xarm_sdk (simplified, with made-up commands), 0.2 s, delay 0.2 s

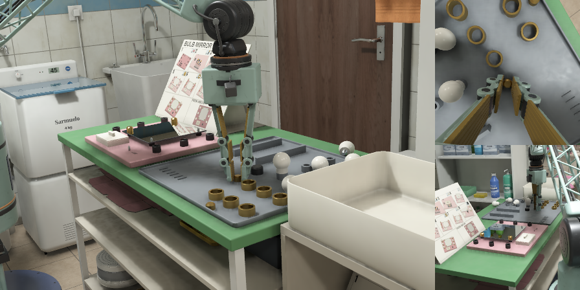R 486 -902 31, 0 0 -100, -71 70 0, 19. Base. Camera -164 -1891 430, 50 82 -27, 84 -53 -7
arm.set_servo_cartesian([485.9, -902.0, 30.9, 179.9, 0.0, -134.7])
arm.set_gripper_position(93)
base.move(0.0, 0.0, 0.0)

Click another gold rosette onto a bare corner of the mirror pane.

arm.set_servo_cartesian([486.5, -901.3, 39.8, 179.9, 0.0, -134.7])
arm.set_gripper_position(45)
base.move(0.0, -0.1, 0.0)
